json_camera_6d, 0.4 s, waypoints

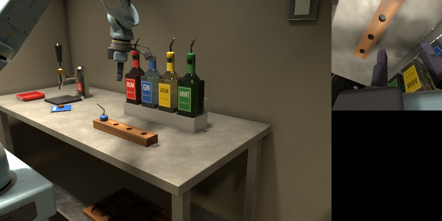R -156 -113 928, -11 96 27, -9 -28 96, 46. Base. Camera 343, -1 -96 -28
{"arm": {"position": [-0.156, -0.113, 0.928], "rotation": [-0.990, -0.084, -0.115, -0.088, -0.276, 0.957], "gripper": 0.046}, "base": [0.000, 0.000, 0.000]}

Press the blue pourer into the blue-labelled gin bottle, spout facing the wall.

{"arm": {"position": [-0.195, -0.071, 0.960], "rotation": [-0.807, 0.042, -0.589, -0.583, -0.222, 0.782], "gripper": 0.046}, "base": [0.000, 0.000, 0.000]}
